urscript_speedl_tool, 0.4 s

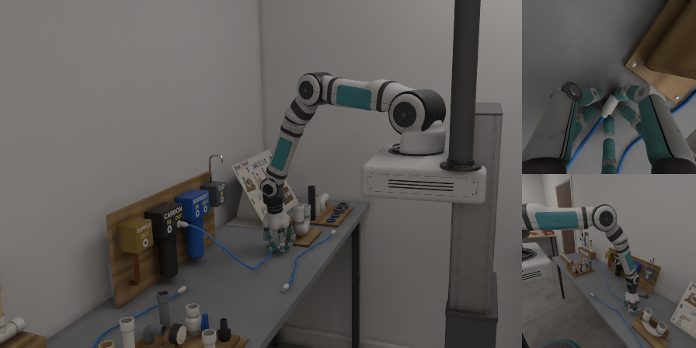R 43 692 1846, 8 98 17, 75 5 -66, 37, tips 0 -27 146, 25 -8 147, 16 21 147, -16 22 147, -25 -8 147. Base. Camera 711, -1 22 98, 100 4 0

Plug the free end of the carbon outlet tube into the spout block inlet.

speedl(in_tool([0.000, 0.000, 0.000, 0.00, 0.00, 0.00]), a=5)
rq_move(211)
set_thumb([0.000, 0.012, 0.000])
set_index([0.000, 0.000, 0.000])
set_middle([-0.009, -0.012, 0.000])
set_ring([0.010, -0.012, 0.000])
set_little([0.015, 0.005, 0.000])
set_base([0.000, 0.000, 0.000])
